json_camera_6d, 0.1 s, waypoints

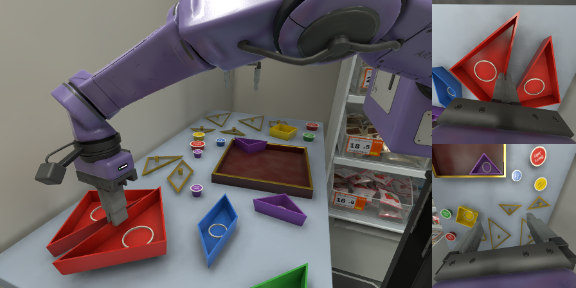R 91 -210 869, -1 92 40, -100 -5 8, 94. L -180 130 440, 7 93 36, -87 -13 48, 2. Base. Camera 355, 1 -92 -40
{"right": {"position": [0.091, -0.210, 0.869], "rotation": [-0.096, 0.399, -0.912, -0.995, -0.051, 0.083], "gripper": 0.094}, "left": {"position": [-0.180, 0.130, 0.440], "rotation": [-0.495, 0.345, -0.798, -0.866, -0.125, 0.484], "gripper": 0.002}, "base": [0.000, 0.000, 0.000]}

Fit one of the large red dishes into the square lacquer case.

{"right": {"position": [0.092, -0.211, 0.868], "rotation": [-0.095, 0.400, -0.912, -0.995, -0.053, 0.080], "gripper": 0.094}, "left": {"position": [-0.100, 0.037, 0.530], "rotation": [-0.416, 0.359, -0.836, -0.907, -0.092, 0.411], "gripper": 0.000}, "base": [0.000, 0.000, 0.000]}
